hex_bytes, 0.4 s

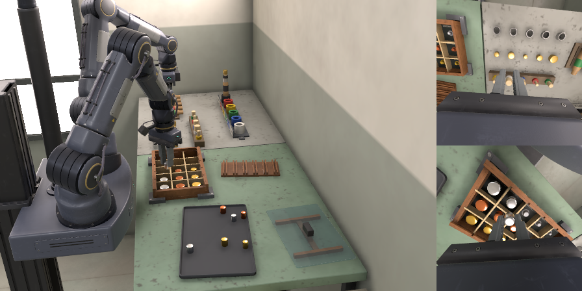R -195 747 1460, 0 100 -1, -79 0 61, 21. L -210 655 1820, 0 100 0, -13 0 99, 14. Base. Camera 840, -1 43 90, 100 3 0

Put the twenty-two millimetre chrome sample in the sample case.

71C9E98BD800800800FFF800800800800800800DF0800800800
